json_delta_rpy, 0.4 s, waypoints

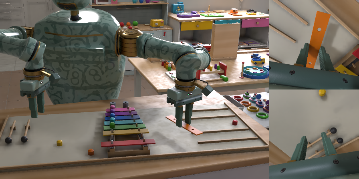R 567 0 958, 0 0 -100, 100 -10 0, 36. L 524 485 939, 0 1 -100, 67 -75 -1, 26. Base. Camera 1628 495 1456, -93 -15 -35, -16 99 0

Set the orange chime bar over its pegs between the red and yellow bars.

{"right": {"position": {"x": 0.0, "y": -0.2, "z": 0.2}, "rotation": {"roll": 0.1, "pitch": -0.1, "yaw": 0.0}}, "left": {"position": {"x": 33.4, "y": -76.4, "z": 18.1}, "rotation": {"roll": 0.1, "pitch": 0.0, "yaw": 28.4}, "grip": 0.13}, "base": {"forward": -0.1, "left": 0.1, "turn_left": 0.0}}
